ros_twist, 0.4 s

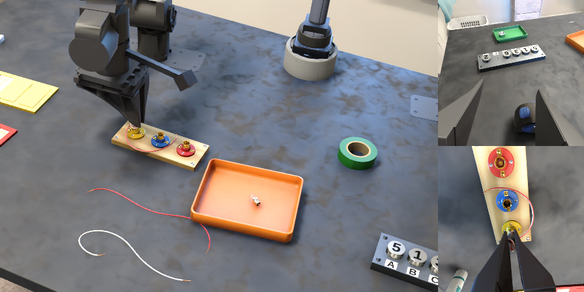R 313 -238 44, 0 0 -100, 100 -9 0, 10. L 297 334 105, 83 -37 -42, -48 -86 -19, 75. Camera 1079 53 705, -74 -15 -66, -25 97 6

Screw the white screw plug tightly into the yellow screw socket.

right_twist: {linear: {x: 0.005, y: 0.000, z: 0.000}, angular: {x: 0.03, y: 0.00, z: -0.88}}
right_gripper: {position: 0.006}
left_twist: {linear: {x: 0.000, y: 0.000, z: 0.000}, angular: {x: 0.00, y: 0.00, z: 0.00}}
left_gripper: {position: 0.075}
